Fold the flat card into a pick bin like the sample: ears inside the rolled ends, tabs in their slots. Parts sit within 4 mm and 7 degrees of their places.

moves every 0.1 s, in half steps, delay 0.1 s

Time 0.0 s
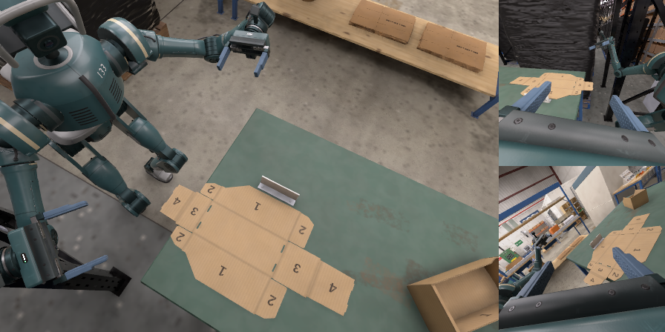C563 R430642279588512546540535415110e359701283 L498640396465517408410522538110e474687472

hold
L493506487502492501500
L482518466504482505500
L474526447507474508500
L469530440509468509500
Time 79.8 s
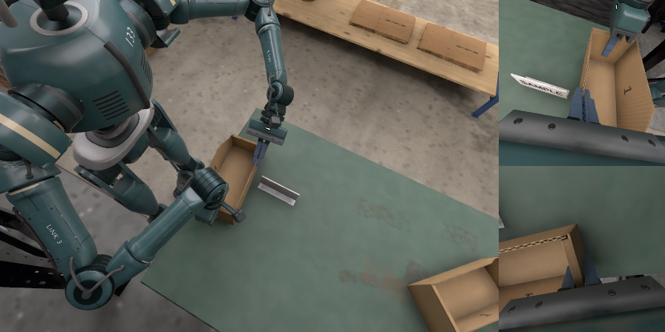C563 R485690303499600499464499407009e431651255 L515677338473564428407500536002e513622448

hold
R505496503501500498495
R505496503501500498495
hold
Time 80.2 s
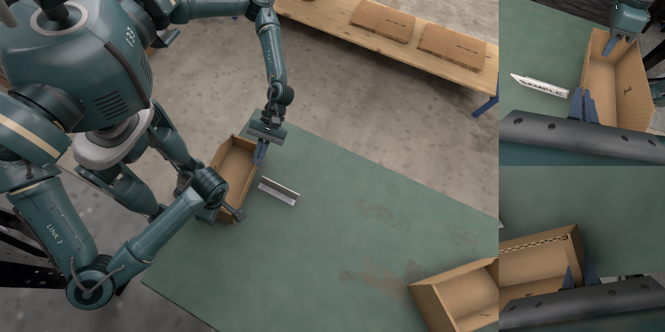C563 R485690303499600499464499407009e431651255 L515677338473564428407500535002e513622448

hold
R504494505501500498508
hold
R504502505e500494496
R504514505e500488491
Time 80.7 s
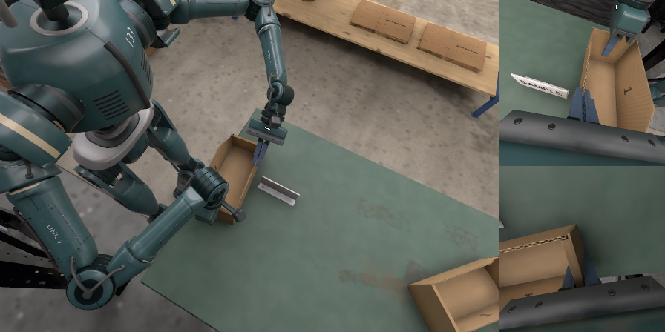C563 R485690303500600499464499407009e431650255 L515677338473564428407500536002e513622448

R505524503e499492493
R505538503
R504546502
R501548503
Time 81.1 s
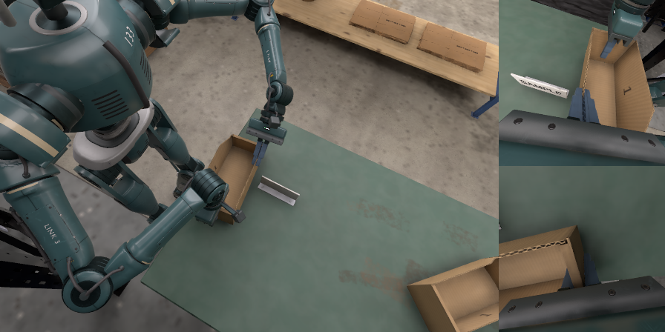C563 R486694303501600499464499407010e430649254 L515677338473564428407501535002e513622448

R500540504
R500538504
R500538504504498502510
R500538504504498502507
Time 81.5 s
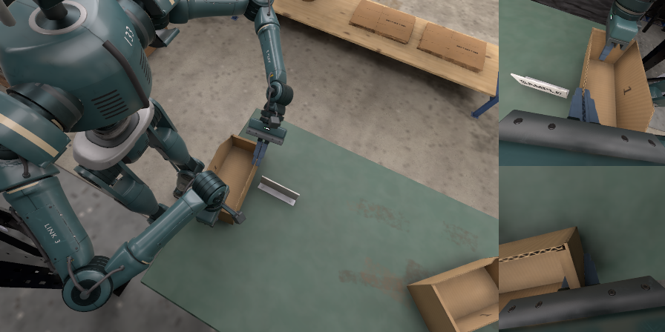C563 R486695303501600499464500407016e430650254 L515677338473564428406501535002e513622447

hold
hold
R499532502
R499522502
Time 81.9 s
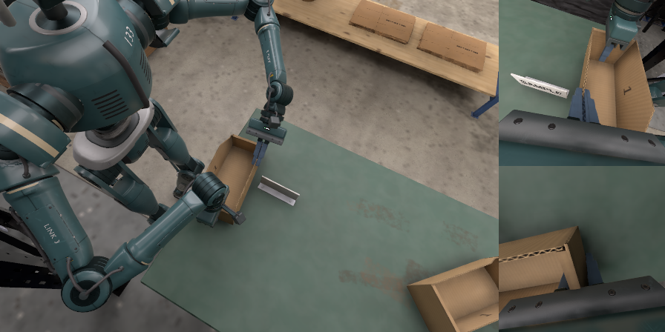C563 R486696303501600501465501406017e430650254 L515677338473564428406501535002e513622447

R499502502499500502508
R499474502
R502438501500500500513e519466490
R502408501e530430478
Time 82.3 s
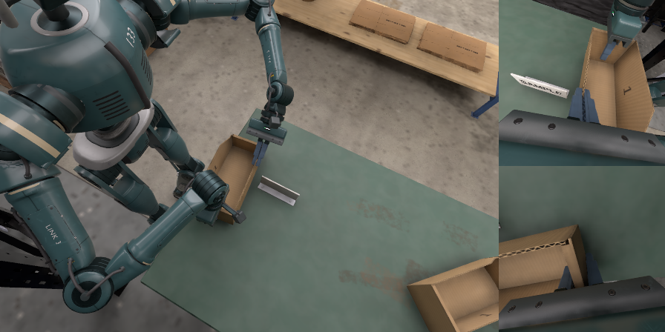C563 R486689304500600501464501407017e432647253 L515677338473564428407500536002e513622448

R500406500e530412473
R498414499e525416479
R500438500499500502500e518438487
R501472498
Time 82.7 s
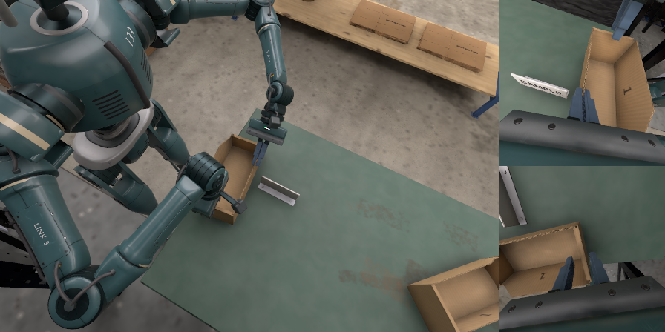C563 R486671304500600500464500407030e437630248 L515677338473564428407500536002e513622447

hold
R501502498
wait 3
R503502499
hold
hold
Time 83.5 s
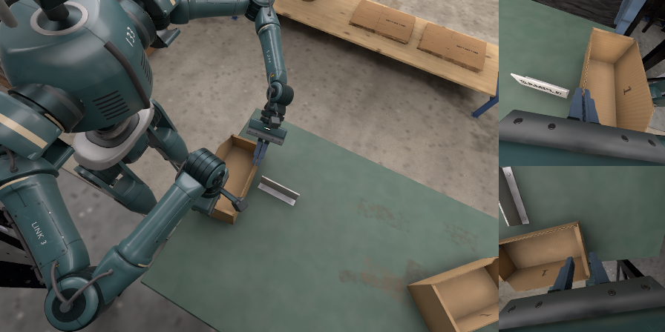C563 R486670304500600500464500407030e438629248 L515677338473564428407500536002e513622448

hold
R485502528e512486504
R468502555e522482510
R458500570
R454502577e538496527
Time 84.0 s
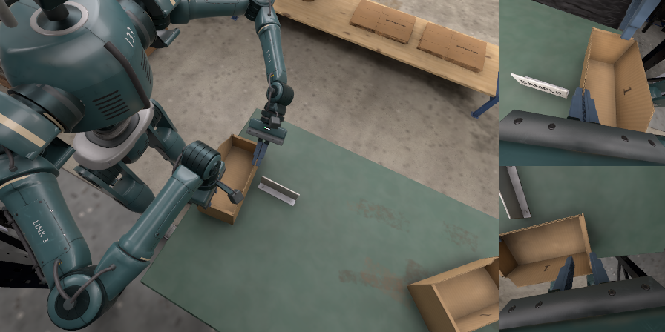C563 R481670312500600500464500407030e442627250 L515677338473564428407500536002e513622447

R458504582e548488537
R470506581e552496546
R487522570
R505538555
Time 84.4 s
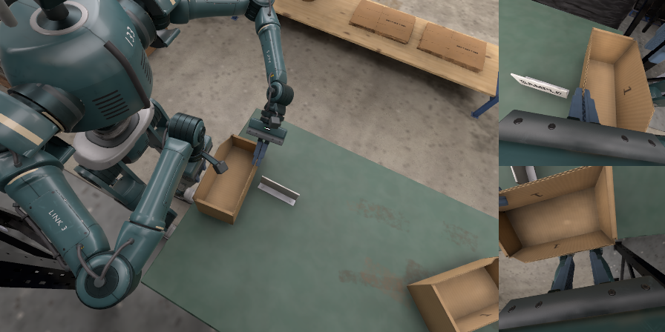C563 R474672331500600499464500407030e452627260 L515677338473564428407500535002e513622447

R520538526
R527532505
R526520494
R525506491
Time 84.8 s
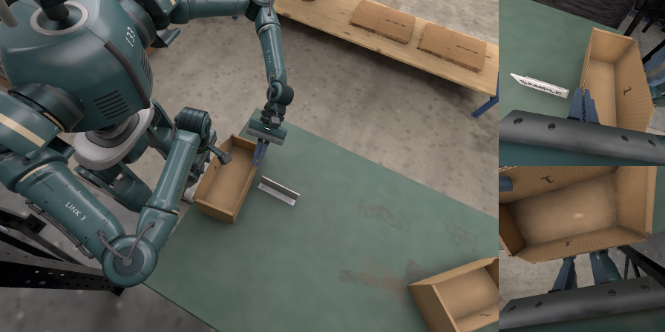C563 R477679334500600500464500407030e454630263 L515677338473564428407500536002e513622447

R517500493
R505500498
R492500502
R481498506
